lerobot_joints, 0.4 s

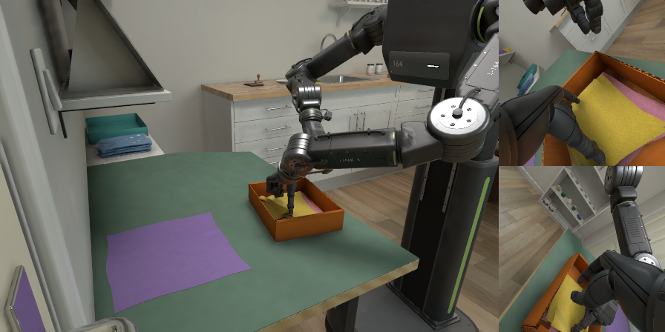R joints 44 44 -74 118 55 -47 -22, 399 -32 117, 21 5 -98, 6 100 7, 8, tips 12 25 104, 13 54 106, 6 37 62, -8 33 55, -18 32 50. L joints 47 17 -69 66 81 -54 -62, 504 -9 27, 6 -1 -100, 6 100 -1, 61, tips 13 11 103, 13 -89 103, 6 -36 62, -8 -34 56, -18 -32 50. Torso joints 799. Base. Camera 848 669 435, -32 -87 -37, -94 35 -1
{"right_j1.pos": 43.6, "right_j2.pos": 43.8, "right_j3.pos": -74.3, "right_j4.pos": 117.7, "right_j5.pos": 55.3, "right_j6.pos": -46.6, "right_j7.pos": -21.6, "right_grip.pos": 10, "right_thumb_x.pos": 12.5, "right_thumb_y.pos": 24.9, "right_thumb_z.pos": 104.1, "right_index_x.pos": 12.8, "right_index_y.pos": 53.6, "right_index_z.pos": 105.6, "right_middle_x.pos": 5.6, "right_middle_y.pos": 36.7, "right_middle_z.pos": 62.3, "right_ring_x.pos": -8.0, "right_ring_y.pos": 33.5, "right_ring_z.pos": 55.4, "right_little_x.pos": -18.3, "right_little_y.pos": 32.2, "right_little_z.pos": 49.7, "left_j1.pos": 46.7, "left_j2.pos": 17.1, "left_j3.pos": -69.1, "left_j4.pos": 66.4, "left_j5.pos": 81.2, "left_j6.pos": -54.0, "left_j7.pos": -62.1, "left_grip.pos": 76, "left_thumb_x.pos": 12.5, "left_thumb_y.pos": 10.6, "left_thumb_z.pos": 103.2, "left_index_x.pos": 12.9, "left_index_y.pos": -89.2, "left_index_z.pos": 103.4, "left_middle_x.pos": 5.6, "left_middle_y.pos": -36.5, "left_middle_z.pos": 62.0, "left_ring_x.pos": -8.2, "left_ring_y.pos": -33.7, "left_ring_z.pos": 55.8, "left_little_x.pos": -17.5, "left_little_y.pos": -32.5, "left_little_z.pos": 50.4, "t1.pos": 799.2, "forward.pos": 0.0, "left.pos": 0.0, "turn_left.pos": 0.0}

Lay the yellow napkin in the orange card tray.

{"right_j1.pos": 43.6, "right_j2.pos": 43.8, "right_j3.pos": -74.3, "right_j4.pos": 117.7, "right_j5.pos": 55.3, "right_j6.pos": -46.6, "right_j7.pos": -21.6, "right_grip.pos": 10, "right_thumb_x.pos": 12.3, "right_thumb_y.pos": 25.3, "right_thumb_z.pos": 104.0, "right_index_x.pos": 12.0, "right_index_y.pos": 53.9, "right_index_z.pos": 105.2, "right_middle_x.pos": 5.6, "right_middle_y.pos": 36.7, "right_middle_z.pos": 62.5, "right_ring_x.pos": -8.1, "right_ring_y.pos": 34.2, "right_ring_z.pos": 54.7, "right_little_x.pos": -18.2, "right_little_y.pos": 32.2, "right_little_z.pos": 49.8, "left_j1.pos": 47.4, "left_j2.pos": 15.3, "left_j3.pos": -68.5, "left_j4.pos": 62.4, "left_j5.pos": 82.0, "left_j6.pos": -53.8, "left_j7.pos": -64.9, "left_grip.pos": 76, "left_thumb_x.pos": 12.4, "left_thumb_y.pos": 10.6, "left_thumb_z.pos": 103.5, "left_index_x.pos": 12.9, "left_index_y.pos": -89.3, "left_index_z.pos": 103.3, "left_middle_x.pos": 5.6, "left_middle_y.pos": -36.4, "left_middle_z.pos": 62.1, "left_ring_x.pos": -8.2, "left_ring_y.pos": -33.8, "left_ring_z.pos": 55.8, "left_little_x.pos": -17.7, "left_little_y.pos": -32.9, "left_little_z.pos": 49.8, "t1.pos": 799.1, "forward.pos": 0.1, "left.pos": 0.0, "turn_left.pos": 0.0}
